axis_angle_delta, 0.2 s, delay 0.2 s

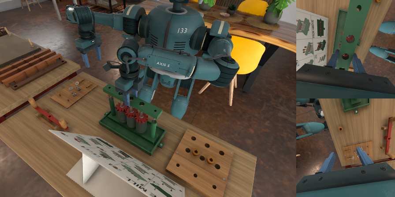R 313 -307 1028, 1 0 -100, 99 -17 1, 67. L 454 -31 1013, 0 0 -100, -99 16 0, 40. Base. Camera 846 181 1475, -66 -24 -72, -38 92 5

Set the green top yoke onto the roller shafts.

right position: -0.1 0.0 0.0
left position: -0.1 -0.1 -1.6; rotation: 0.41 0.70 -0.59 0.1; gripper: 3.0
base: 0.0 0.0 0.0
